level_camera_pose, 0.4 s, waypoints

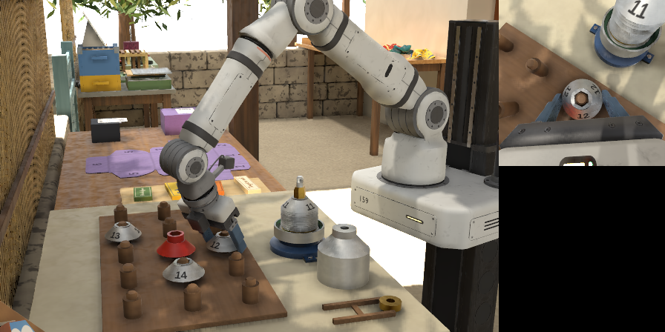R -55 489 1171, 30 87 39, 80 0 -61, 76. Camera 511, 0 27 96, 100 1 0
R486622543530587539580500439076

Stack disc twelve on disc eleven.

R505594547523587543589499454066
